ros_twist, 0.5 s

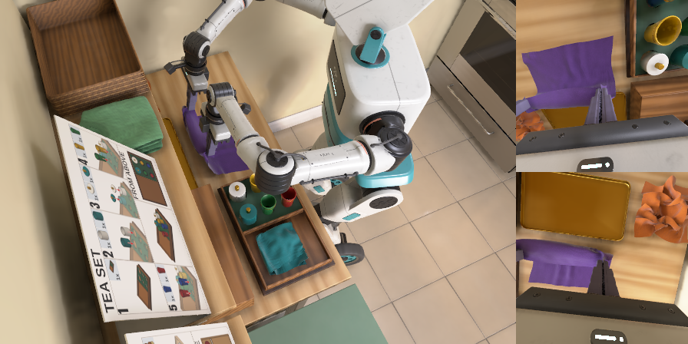R 578 -126 114, 18 6 -98, 32 -95 0, 2. L 514 60 113, 18 6 -98, -32 95 0, 2. Base. Camera 437 776 1230, -5 -49 -87, -100 7 3

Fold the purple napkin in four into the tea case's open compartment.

right_twist: {linear: {x: -0.073, y: -0.019, z: -0.042}, angular: {x: -0.05, y: 0.14, z: -0.01}}
right_gripper: {position: 0.000}
left_twist: {linear: {x: -0.073, y: -0.018, z: -0.043}, angular: {x: -0.05, y: 0.15, z: 0.00}}
left_gripper: {position: 0.005}
cmd_vel: {linear: {x: 0.000, y: 0.000}, angular: {z: 0.000}}
